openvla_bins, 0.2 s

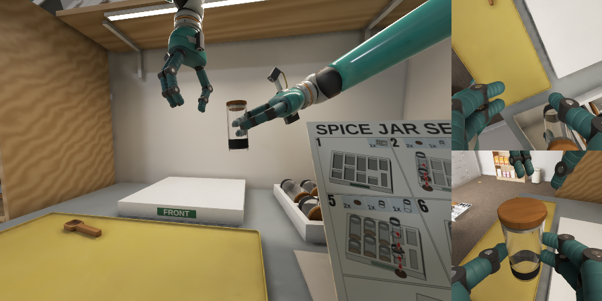R 37 -57 337, -89 45 -12, -19 -12 98, 35, tips 0 -29 145, 12 24 147, -12 22 146. L -80 -107 335, 1 100 3, 61 -3 79, 51, tips 0 35 145, 12 -34 146, -12 -34 146. Base. Camera 237, 0 -100 -8

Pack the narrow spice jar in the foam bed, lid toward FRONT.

164 134 142 150 113 109 40 128 128 128 128 128 128 128 128 128 95 152 133 126 121 124 105 128 128 128 128 128 128 128 128 128 128 128 128
